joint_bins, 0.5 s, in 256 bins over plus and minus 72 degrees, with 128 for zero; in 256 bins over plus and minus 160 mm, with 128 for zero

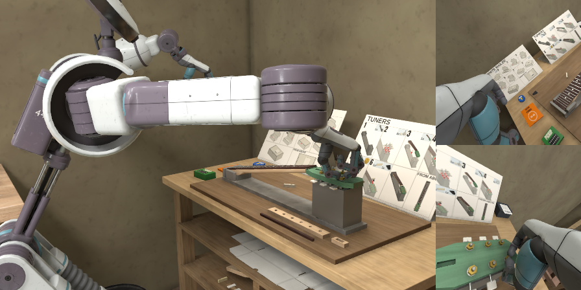R joints 126 54 -106 119 49 -85 101, 725 -251 170, 6 -2 -100, 86 -51 6, 0, tips 25 44 133, 27 72 136, 9 55 79. L joints 115 97 -67 121 85 -73 26, 561 517 353, 1 0 -100, -100 0 -1, 42, tips 22 -16 147, 21 -101 148, 9 -55 93. Torso joints 427. Base. Camera -19 -1274 566, 33 92 -23, 94 -35 -4

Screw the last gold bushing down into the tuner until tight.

127 119 130 122 137 107 154 2 128 122 130 127 134 131 128 128 128 128 128 128 128 128 128 128 89 128 128 128 128 128 128 128 128 128 126 128 128 128
